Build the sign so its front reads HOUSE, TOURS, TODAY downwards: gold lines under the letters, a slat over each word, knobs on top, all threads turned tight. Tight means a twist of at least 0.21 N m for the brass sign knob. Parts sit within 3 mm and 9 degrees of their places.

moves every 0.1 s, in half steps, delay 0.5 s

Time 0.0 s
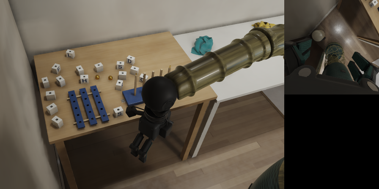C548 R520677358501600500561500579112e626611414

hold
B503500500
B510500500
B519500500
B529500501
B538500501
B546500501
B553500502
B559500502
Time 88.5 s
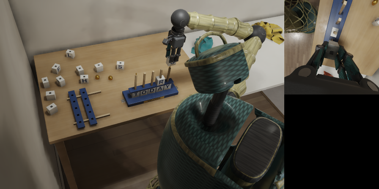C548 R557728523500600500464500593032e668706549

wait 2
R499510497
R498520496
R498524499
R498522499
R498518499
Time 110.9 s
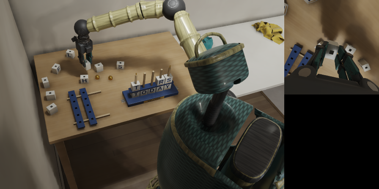C548 R441760544499600501570500571032e557666546

R604446453499458497500e601490509
R602448454499458497500e599496508
R602446454499458497500e599502505
R602446454499456497500e597508504
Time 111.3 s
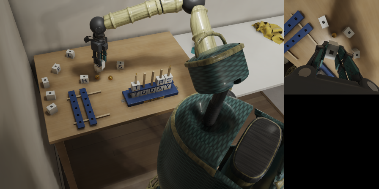C548 R464748535499600501544500590032e580659550

R602448454498458496500e595512503
R602448454498458496500e593514499
R596452457499460497500e587518497
R585458462499466497500e573520497
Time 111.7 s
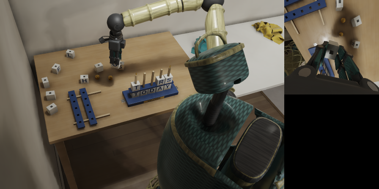C548 R487736525499600501514499599032e603658551

R569480467499472497500
R553504476499476497500
R532530486498486499500
R515546493498494499500
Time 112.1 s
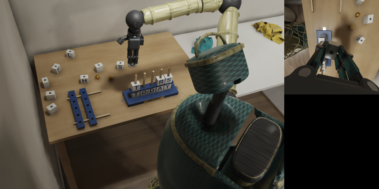C548 R509725515499600501482499598032e624662551

R504542498
R499526497
R501510498
hold
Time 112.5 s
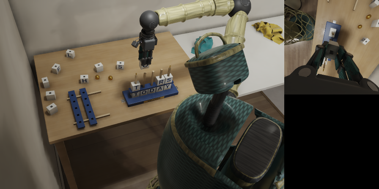C548 R521725510499600500466500594032e634667552

hold
hold
hold
hold
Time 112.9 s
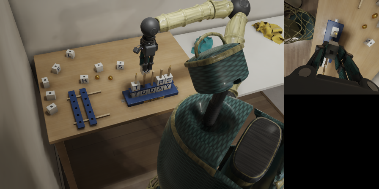C548 R522731509500600500465500594032e634669553

hold
R498506499
R497512498
R497514498e494508505
R498512499
hold
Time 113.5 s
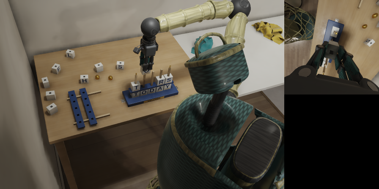C548 R522731510500600500465500594032e634669553

hold
hold
R498512499
R498528499
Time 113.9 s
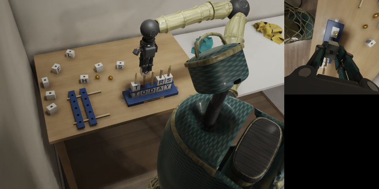C548 R521734509500600500465500594032e633670553

R500548500
R501564498
R499572497e488526514
R498570499e488526514
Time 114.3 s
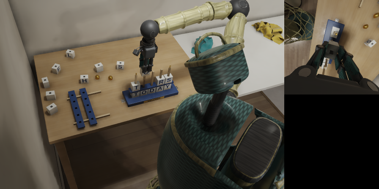C548 R521735509500600500465500594032e633670554

R500560500e490520510
R501544498e493516507
R499528497
R498518499500500500524
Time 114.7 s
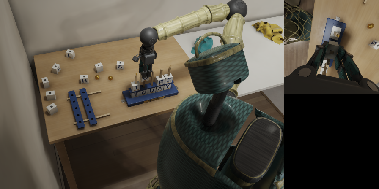C548 R521748509500600500465500594032e631674556

hold
hold
hold
R501500498
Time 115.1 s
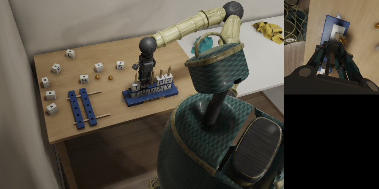C548 R521759509500600500465500594032e629678558

hold
hold
hold
R498486499
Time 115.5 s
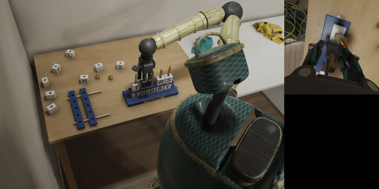C548 R521760509500600500465500594056e629678558

R498468499
R500440500
R501416498e516478487
R499404497e515476486
R497408501e509474487
R487424508500498500500
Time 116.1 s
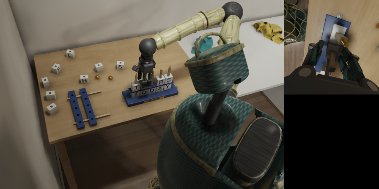C548 R521758509500600500465500594056e629677557

R474446516
R457484531501496498500
R438516544501494498500
R424540554500494500500e438500513
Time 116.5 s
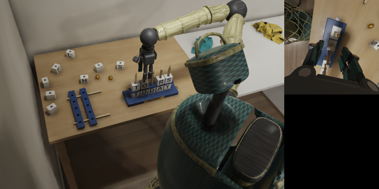C548 R521740509500600500465500594056e633671554

R419550561500494500500e431508515
R418554562502494501500e428508513
R413556562502492501500e424510511
R415554560501492503500e423514510
